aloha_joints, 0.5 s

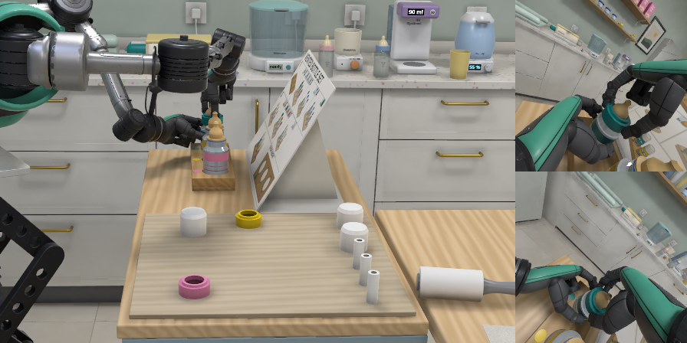R joints 90 34 -90 80 103 -54 -27, 562 -45 112, 0 0 -100, 38 92 0, 44, tips 15 17 125, 24 76 125, 6 77 125, -10 40 60, -21 40 54. L joints 101 0 -134 96 -157 85 32, 558 -42 65, 80 -48 -36, -51 -86 -1, 49, tips 15 -15 124, 24 -80 125, 6 -79 125, -10 -43 56, -22 -42 51. Torso joints 313. Base. Camera -543 -1702 642, 57 76 -32, 80 -59 2
[1.755, -0.001, -2.346, 1.674, -2.748, 1.480, 0.555, 0.51, 0.015, -0.015, 0.124, 0.024, -0.080, 0.125, 0.006, -0.079, 0.125, -0.010, -0.043, 0.056, -0.022, -0.042, 0.051, 1.575, 0.592, -1.570, 1.389, 1.806, -0.945, -0.475, 0.46, 0.015, 0.017, 0.125, 0.024, 0.076, 0.125, 0.006, 0.077, 0.125, -0.010, 0.040, 0.060, -0.021, 0.040, 0.054, 0.313, 0.000, 0.000, 0.000]

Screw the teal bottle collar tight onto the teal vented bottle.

[1.758, 0.001, -2.345, 1.678, -2.747, 1.484, 0.556, 0.36, 0.016, -0.041, 0.118, 0.023, -0.066, 0.123, 0.005, -0.066, 0.122, -0.010, -0.042, 0.056, -0.021, -0.041, 0.051, 1.739, 0.594, -1.781, 1.675, 1.131, -0.976, 0.948, 0.31, 0.018, 0.046, 0.117, 0.022, 0.062, 0.122, 0.005, 0.062, 0.121, -0.010, 0.041, 0.057, -0.022, 0.042, 0.051, 0.312, 0.000, 0.000, 0.000]
